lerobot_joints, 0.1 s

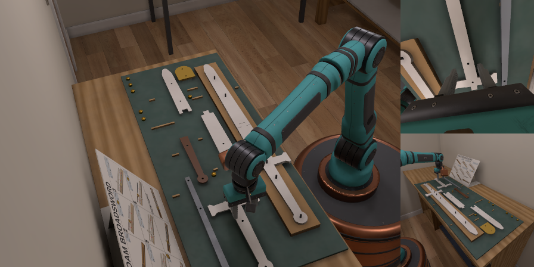R joints -37 11 89 0 80 116, 630 428 78, 0 -1 -100, 98 19 0, 47. Base. Camera 812 1183 1167, -7 -71 -70, -99 15 -5
{"j1.pos": -37.0, "j2.pos": 11.3, "j3.pos": 88.5, "j4.pos": -0.2, "j5.pos": 80.2, "j6.pos": 116.1, "grip.pos": 43, "forward.pos": 0.0, "left.pos": 0.0, "turn_left.pos": 0.0}

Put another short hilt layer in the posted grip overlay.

{"j1.pos": -37.1, "j2.pos": 11.6, "j3.pos": 89.4, "j4.pos": 0.1, "j5.pos": 78.9, "j6.pos": 116.3, "grip.pos": 43, "forward.pos": 0.0, "left.pos": 0.0, "turn_left.pos": 0.0}
